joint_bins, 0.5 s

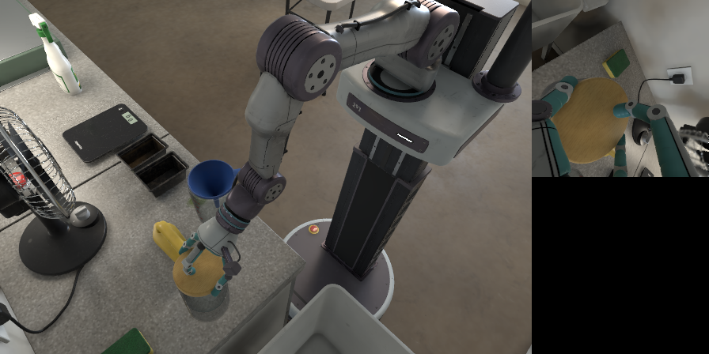R joints 4 71 102 -42 55, 580 -38 195, 75 -6 -65, 31 -85 43, 69, tips 0 -60 122, -2 -1 111, -53 31 122. Torso joints 919. Camera 674 256 858, -43 -44 -79, -73 68 2

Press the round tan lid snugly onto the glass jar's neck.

128 125 130 129 128 114 130 133 127 128 128 128 120 116 131 128
